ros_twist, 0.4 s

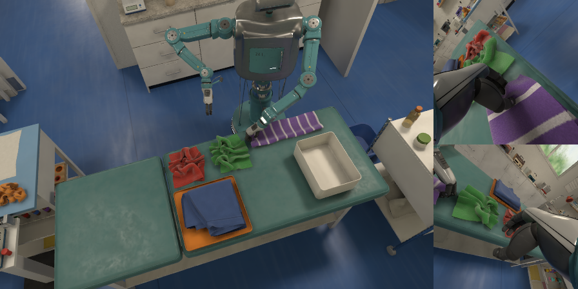R 400 -332 862, 10 0 -99, 99 -1 10, 46, tips 15 16 125, 21 77 126, 4 77 126. L 499 -69 713, -3 9 -100, -34 94 9, 18, tips 16 -31 123, 21 -61 123, 4 -66 124. Base. Camera 1543 -127 2253, -54 -9 -84, -6 100 -7

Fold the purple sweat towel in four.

right_twist: {linear: {x: 0.000, y: 0.000, z: 0.000}, angular: {x: 0.00, y: 0.00, z: 0.00}}
right_gripper: {position: 0.046}
right_thumb: {thumb_x: 0.000, thumb_y: 0.000, thumb_z: 0.000}
right_index: {index_x: 0.000, index_y: 0.000, index_z: 0.000}
right_middle: {middle_x: 0.000, middle_y: 0.000, middle_z: 0.000}
left_twist: {linear: {x: -0.004, y: 0.012, z: -0.001}, angular: {x: 0.01, y: 0.00, z: 0.00}}
left_gripper: {position: 0.000}
left_thumb: {thumb_x: 0.003, thumb_y: -0.030, thumb_z: -0.012}
left_index: {index_x: -0.002, index_y: 0.024, index_z: -0.007}
left_middle: {middle_x: 0.001, middle_y: 0.017, middle_z: -0.005}
cmd_vel: {linear: {x: 0.000, y: 0.000}, angular: {z: 0.000}}
